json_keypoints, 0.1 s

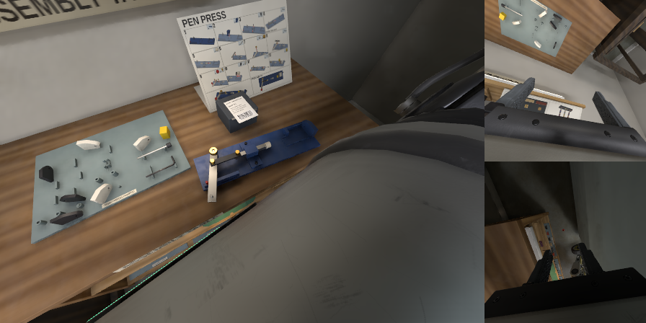R 26 -652 961, 0 0 -100, -100 5 0, 50. L 380 342 1440, 44 16 -88, -19 98 8, 110. Base. Head -35 60. Camera 95 -38 1327, 41 -29 -87, -57 -82 0
{"right": {"points": [26.3, -652.0, 1080.6, 60.9, -654.1, 960.6, -8.6, -650.3, 960.7]}, "left": {"points": [327.1, 323.0, 1546.1, 367.9, 405.5, 1445.4, 392.7, 278.3, 1435.1]}, "base": [0.0, 0.0, 0.000], "head": [-0.610, 1.047]}

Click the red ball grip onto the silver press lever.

{"right": {"points": [26.6, -653.4, 1074.6, 61.2, -655.5, 954.6, -8.4, -651.7, 954.7]}, "left": {"points": [326.9, 323.1, 1545.8, 367.7, 405.6, 1445.1, 392.5, 278.4, 1434.8]}}
